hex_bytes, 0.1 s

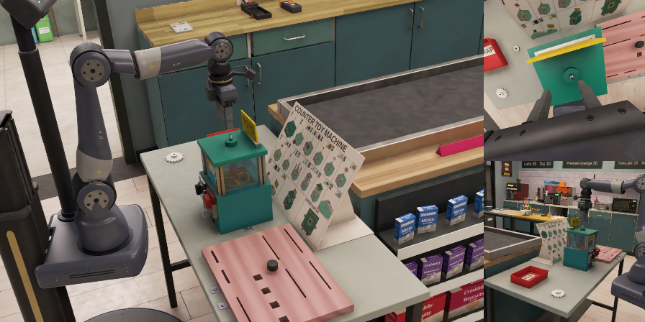R -99 710 1478, 0 100 1, 38 1 -93, 52. Base. Camera 1805, -4 50 87, 100 7 0

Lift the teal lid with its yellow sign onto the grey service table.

8148368AB7FA7FB81086B800800800
